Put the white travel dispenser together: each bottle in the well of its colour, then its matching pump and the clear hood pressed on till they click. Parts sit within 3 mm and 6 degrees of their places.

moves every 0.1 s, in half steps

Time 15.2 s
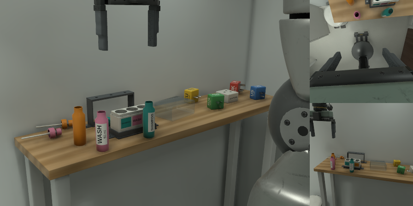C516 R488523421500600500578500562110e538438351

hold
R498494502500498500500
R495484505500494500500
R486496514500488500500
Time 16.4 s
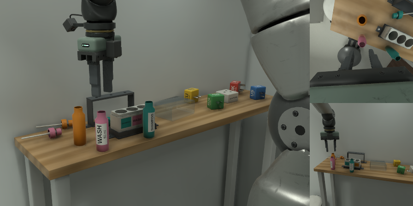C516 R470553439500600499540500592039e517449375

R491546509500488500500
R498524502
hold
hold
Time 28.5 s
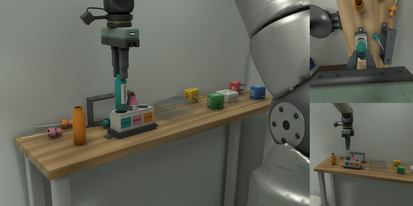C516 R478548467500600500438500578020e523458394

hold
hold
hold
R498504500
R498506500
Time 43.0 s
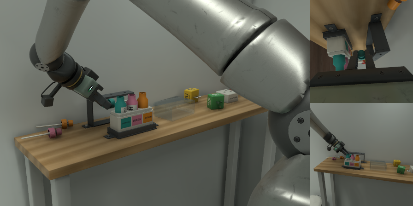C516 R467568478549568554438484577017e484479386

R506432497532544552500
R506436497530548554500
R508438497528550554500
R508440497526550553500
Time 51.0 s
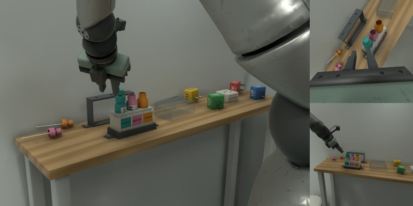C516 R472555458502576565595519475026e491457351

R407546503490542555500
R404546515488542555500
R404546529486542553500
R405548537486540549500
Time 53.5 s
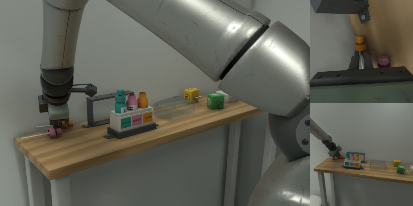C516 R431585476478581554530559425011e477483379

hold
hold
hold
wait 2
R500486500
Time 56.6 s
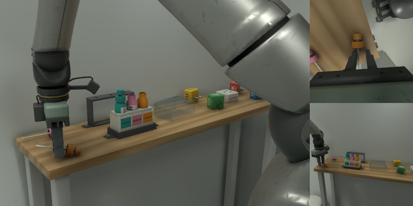C516 R446585428500600500536500407022e482469368

R498470500497500508500
R504450502492500519500
R510440503488500533514
R527444509483500542500
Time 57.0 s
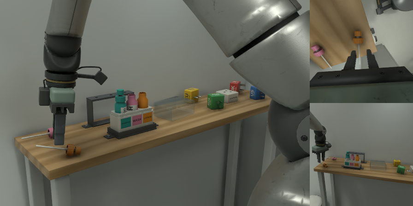C516 R446575428486599495536500407036e492461371

R539456515480500548500
R548474520480500550500
R556488521480500548500
R558504523480500548500
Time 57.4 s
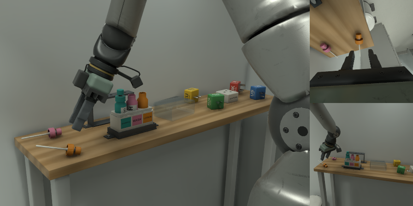C516 R456569432452586481536500407036e512456383

R556518523480500548500
R542530517483500544500
R525534511488500537500
R506530503491500525500
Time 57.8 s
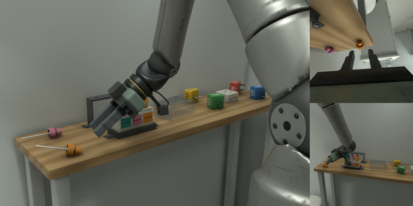C516 R466574435427563472536500407036e522464401

R494520497494500513500
R493510495
hold
R500500500500500500500
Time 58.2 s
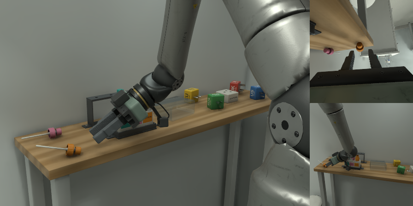C516 R465577435424557471536500407036e523467405

hold
R496504500
R480516498500502500500
R464530494500506500500
R457534489500506500500
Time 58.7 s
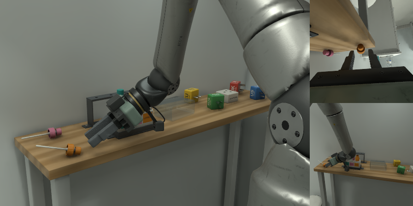C516 R461580434423557472534500406036e521470406

R459532487
R473520493
R488508499
hold
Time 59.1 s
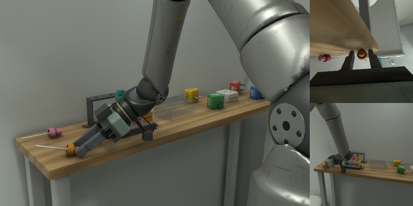C516 R455585433422557473533500405036e518473407

hold
R500500498500500500473
hold
hold
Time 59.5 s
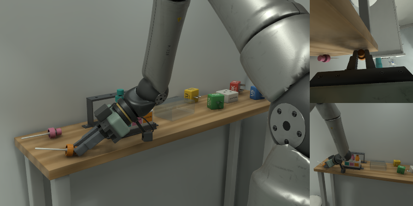C516 R454585433422557473533500405017e518473407

hold
hold
hold
R502486502504500500500
R506470503512496501500
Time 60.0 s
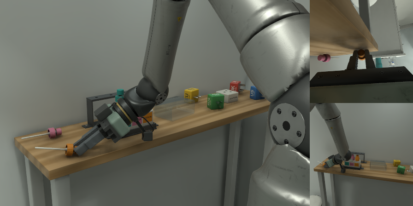C516 R455584433422557474533501405017e518472407

R518454504530486503500
R531444508546478503500
R545436515558474503500
R550436522564470501500
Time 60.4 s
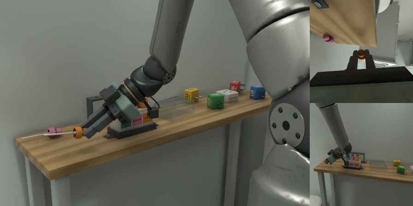C516 R461572435424563483545531416017e523461397

R551440528564466500500
R549442532565466498500
R546444538563464495500
R543446543563462493500
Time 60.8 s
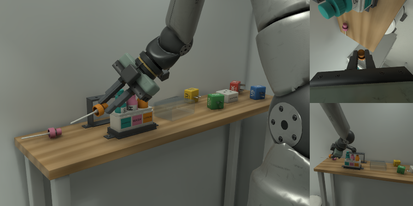C516 R472559442428569496563563455017e531451386

R541448549564462489500
R536448553562462487500
R534448556560462485500
R531450560558460483500
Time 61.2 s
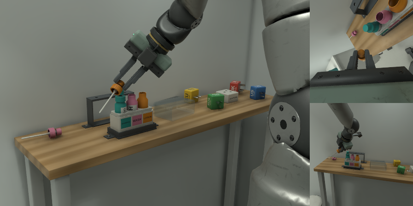C516 R480547453434574510575566508017e535446379

R529452564559460481500
R526454570557460478500
R524456573555460476500
R521462575551460474500
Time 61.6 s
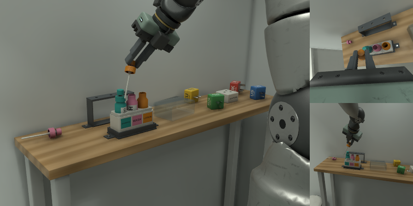C516 R486537468441577524574539555017e537446378

R516474572547464475500
R511488564541468479500
R506504539528478483500
R502512516515488490500
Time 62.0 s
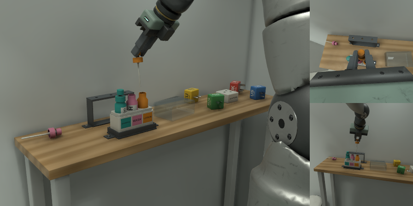C516 R489534481447578533561508579017e536448382

R500510504
hold
R500502500500500500500
hold
R500502500
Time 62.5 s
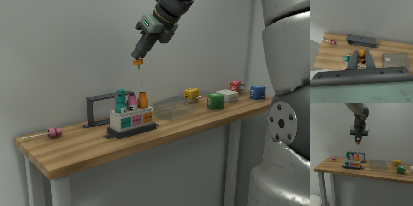C516 R489536482448578535560504580017e536448383

R502518496
R505536495500500498500
R505550493
R507556493e498510520
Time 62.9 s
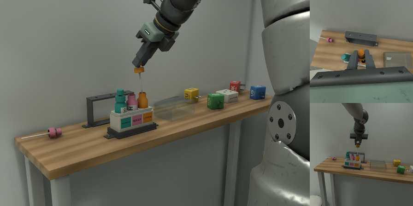C516 R490542481449579535560503580017e536449385

R509556495e499512522
R506550497e503512523
R504536496e504510515
R502520496e503506508
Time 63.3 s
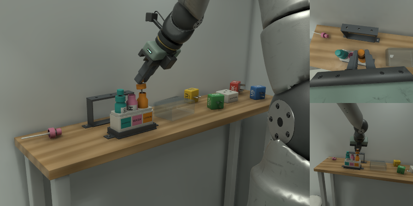C516 R491553480449579535560504580017e537452389

R502508498e502502504
Re500500502
hold
hold
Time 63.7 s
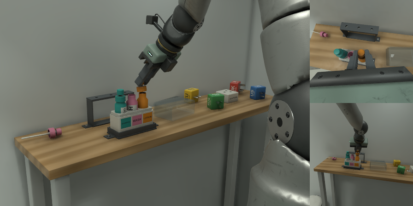C516 R491554480449579535560504580017e537452390

R500504500
R500506500
R500506500502500502500
R500504498
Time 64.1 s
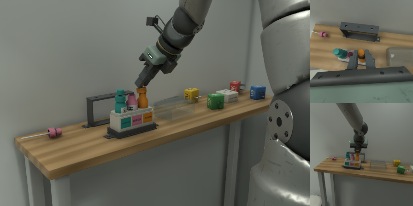C516 R491555479448578535560503580017e537452390

R502502496500500500500
R504502496
R504502496
R504502498
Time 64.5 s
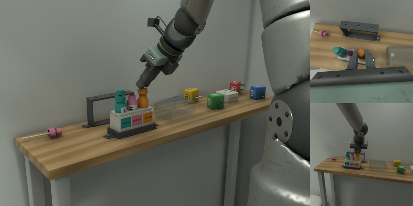C516 R492556479448578535560503580017e538452390

R504502498504500504500
R504504498507500511500
R500504498510500515500
R498502500514500518500
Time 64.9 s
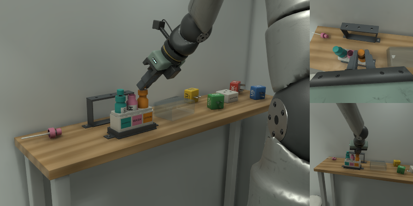C516 R492556478442571540559503580017e543452391

R500500502511500513500
hold
R498500500
hold
R500502500
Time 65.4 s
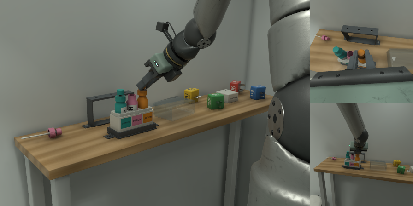C516 R492556479439567542559503581017e546453393

R500510500
R500518500
R502520500
R502524498
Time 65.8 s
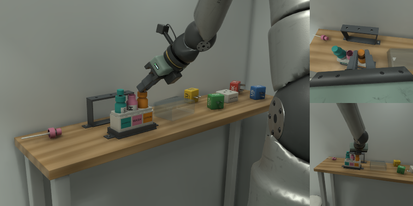C516 R492558479439566543559503581017e547454394

R500526498
hold
R498514498
R498502498
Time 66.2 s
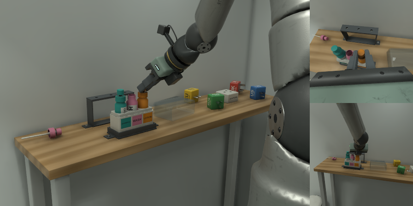C516 R493558479438566543559503581017e547454394

R498492498
R498486498
R500488500
hold
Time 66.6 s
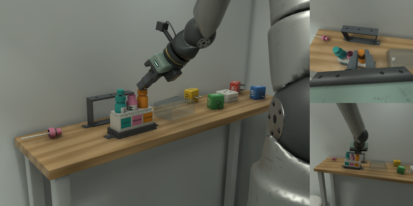C516 R492556479439567542559503580017e546453392

hold
R500500498
hold
R500506498498500500500
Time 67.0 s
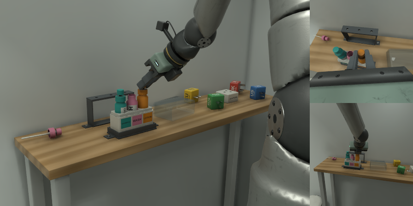C516 R492556479439567542559503581017e546453392

R500512500
R498512500
R500506498500500500510
R500502498500500500509
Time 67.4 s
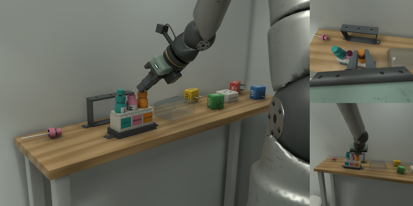C516 R492558479439567542559503580027e546454393

hold
hold
hold
hold
R509492493
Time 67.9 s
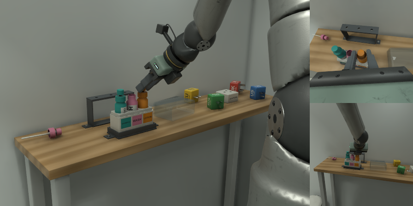C516 R492558479439568542559503580026e546454393

R516480488498500500500
R514470486490506503500
R502466486477514505500
R484460486469520506500
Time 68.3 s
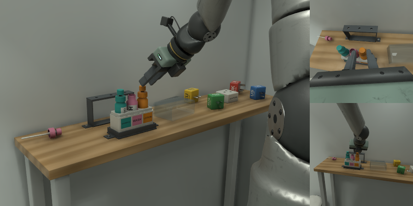C516 R495552476440570539563511577026e545450388

R469458486465522508511
R459462489463524508500
R453466490461528507500
R443472491457532507500
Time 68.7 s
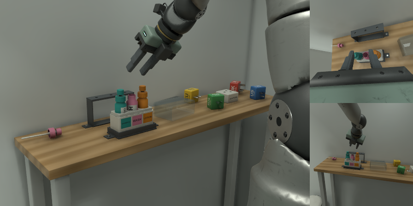C516 R486543473442576530574534558037e538448383

R439478491455534505500
R433490490451538502500
R429498488449542502500
R427512487448546500500
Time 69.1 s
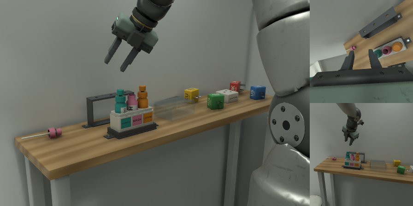C516 R474541471446582518583549525037e528451385

R427526487448550498500
R429540488448550496500
R433550488448550494500
R439562489451550490500
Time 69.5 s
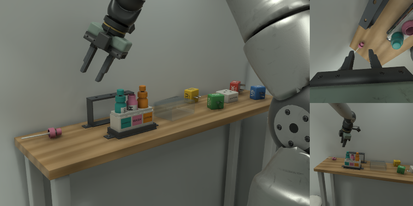C516 R456549468453588501584545468037e514459391

R443570487453550486500
R447576486457548485500
R453580486459546485500
R461578489466542484500
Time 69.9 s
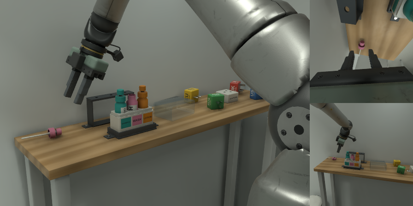C516 R445565465461591486568518429037e501474398

R469572490472536485500
R479552489481524490500
R489530495489514495500
R494512497
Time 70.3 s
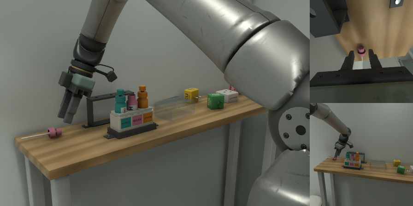C516 R440577463466591478553500415037e494484402

hold
hold
hold
R495514495
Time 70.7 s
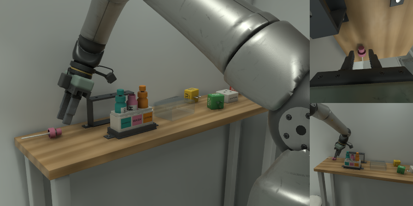C516 R439577463466591479553500415037e494485402

R489530493
R485536490
R487530492500502500500
R493520495
